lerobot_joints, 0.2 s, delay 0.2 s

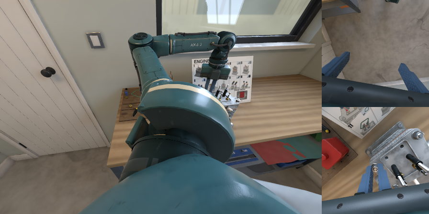R joints 113 53 64 109 -106 -92 110, -81 -581 179, -1 1 -100, -100 8 1, 12. L joints 114 18 -99 80 -68 92 -119, 488 53 224, 0 0 -100, 0 100 0, 110. Torso joints 368. Base. Head -77 40. Camera 47 -83 456, 17 -75 -64, -98 -22 0
{"right_j1.pos": 112.8, "right_j2.pos": 52.9, "right_j3.pos": 64.0, "right_j4.pos": 108.9, "right_j5.pos": -105.6, "right_j6.pos": -92.3, "right_j7.pos": 109.5, "right_grip.pos": 11, "left_j1.pos": 113.8, "left_j2.pos": 17.9, "left_j3.pos": -99.1, "left_j4.pos": 80.3, "left_j5.pos": -67.5, "left_j6.pos": 92.5, "left_j7.pos": -119.0, "left_grip.pos": 100, "t1.pos": 367.9, "forward.pos": 0.0, "left.pos": 0.0, "turn_left.pos": 0.0, "pan.pos": -77.4, "tilt.pos": 39.9}

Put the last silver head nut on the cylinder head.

{"right_j1.pos": 110.0, "right_j2.pos": 53.5, "right_j3.pos": 65.2, "right_j4.pos": 108.9, "right_j5.pos": -104.0, "right_j6.pos": -94.2, "right_j7.pos": 135.8, "right_grip.pos": 25, "left_j1.pos": 113.7, "left_j2.pos": 17.9, "left_j3.pos": -99.1, "left_j4.pos": 80.2, "left_j5.pos": -67.5, "left_j6.pos": 92.5, "left_j7.pos": -119.0, "left_grip.pos": 100, "t1.pos": 367.9, "forward.pos": -0.1, "left.pos": 0.0, "turn_left.pos": 0.0, "pan.pos": -77.2, "tilt.pos": 39.9}
